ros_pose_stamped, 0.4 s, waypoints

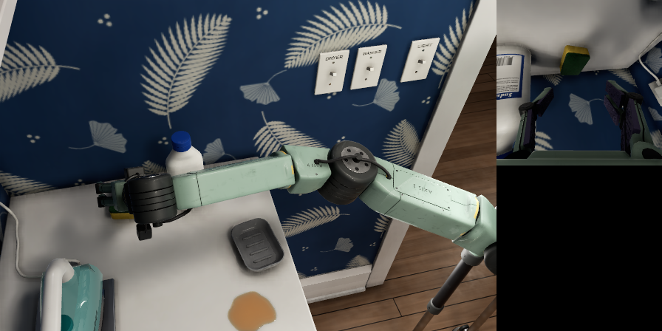R 948 -282 137, 26 -70 -66, 96 17 20, 86. Camera 835 350 848, -15 -66 -73, -98 22 0
pose: {position: {x: 0.9482, y: -0.2821, z: 0.1366}, orientation: {x: 0.615, y: 0.673, z: -0.186, w: 0.366}}
gripper: {position: 0.0862}

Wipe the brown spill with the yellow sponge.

pose: {position: {x: 0.9558, y: -0.3033, z: 0.0886}, orientation: {x: 0.651, y: 0.641, z: -0.187, w: 0.362}}
